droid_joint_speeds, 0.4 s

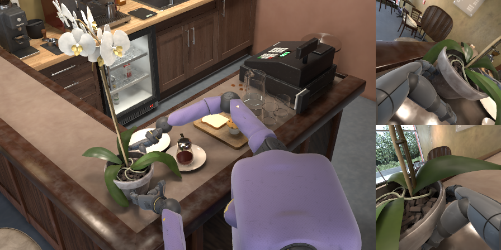R joints -58 112 47 90 136 -24 21, 571 -372 69, 14 72 -68, 98 -22 -3, 83, tips 14 -11 104, 26 92 107, 7 92 107. L joints 78 2 -82 87 33 -44 139, 506 -208 79, -2 -94 -34, -95 -8 29, 83, tips 17 11 104, 26 -92 106, 7 -92 106. Torso joints 430. Camera 334 962 1237, 1 -81 -59, -100 1 -2

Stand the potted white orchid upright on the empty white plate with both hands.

[0.06, 0.06, -0.09, 0.07, -0.04, 0.09, 0.10, 0.03, 0.003, 0.000, 0.000, 0.000, 0.000, 0.000, 0.000, 0.000, 0.000, 0.01, -0.10, 0.00, -0.15, 0.02, 0.05, -0.04, 0.00, 0.000, 0.000, 0.000, 0.000, 0.000, 0.000, 0.000, 0.000, 0.000, 0.000]
